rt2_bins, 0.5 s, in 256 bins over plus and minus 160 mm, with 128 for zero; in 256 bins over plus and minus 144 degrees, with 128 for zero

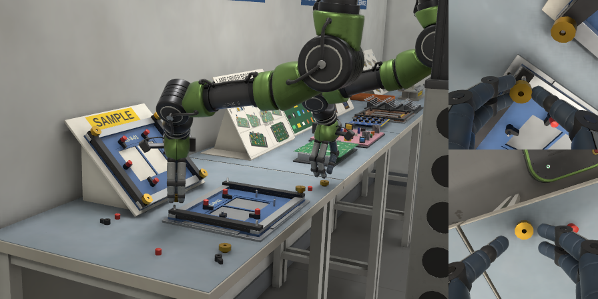R 251 -315 40, 0 0 -100, 21 98 0, 33, tips 0 -25 146, 12 24 147, -12 25 147. L 459 158 60, 0 0 -100, 50 -87 0, 18, tips 0 17 145, 12 -17 147, -12 -18 146. Base. Camera -228 1308 468, 43 -88 -22, -89 -45 3

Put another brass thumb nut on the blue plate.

0 128 128 118 128 128 128 190 128 128 128 128 128 128 128 128 128 131 128 124 128 128 128 249 128 128 128 128 128 128 128 128 128 128 128 128
